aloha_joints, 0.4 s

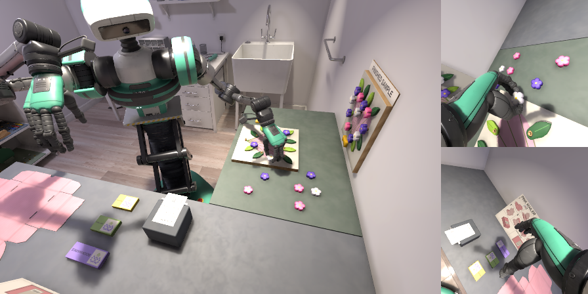R joints 109 40 -72 107 -106 98 -117, 487 -96 390, 0 0 -100, 100 0 0, 96, tips 15 -12 123, 21 106 124, 4 106 125, -13 107 122, -28 104 102. L joints -19 36 35 120 38 -74 13, 380 487 66, 1 -1 -100, -94 -35 -1, 28, tips 15 -25 124, 24 -68 125, 6 -68 125, -10 -41 58, -21 -41 52. Torso joints 282. Base. Camera 961 198 667, -75 10 -65, 19 98 -7
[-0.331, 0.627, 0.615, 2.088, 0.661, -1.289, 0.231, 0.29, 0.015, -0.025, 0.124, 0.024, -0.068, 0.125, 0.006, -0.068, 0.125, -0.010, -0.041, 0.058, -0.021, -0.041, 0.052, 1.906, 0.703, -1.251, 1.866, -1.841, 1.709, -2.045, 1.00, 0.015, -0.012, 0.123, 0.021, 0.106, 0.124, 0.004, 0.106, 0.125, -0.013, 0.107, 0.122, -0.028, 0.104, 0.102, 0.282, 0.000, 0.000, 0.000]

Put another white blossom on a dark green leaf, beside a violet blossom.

[-0.511, 0.475, 0.762, 2.287, 0.651, -1.334, 0.239, 0.14, 0.017, -0.039, 0.121, 0.023, -0.061, 0.123, 0.006, -0.062, 0.122, -0.010, -0.042, 0.056, -0.021, -0.041, 0.052, 1.906, 0.703, -1.251, 1.866, -1.842, 1.709, -2.045, 1.00, 0.015, -0.012, 0.123, 0.021, 0.106, 0.124, 0.004, 0.106, 0.125, -0.013, 0.107, 0.122, -0.028, 0.104, 0.102, 0.282, 0.000, 0.000, 0.000]
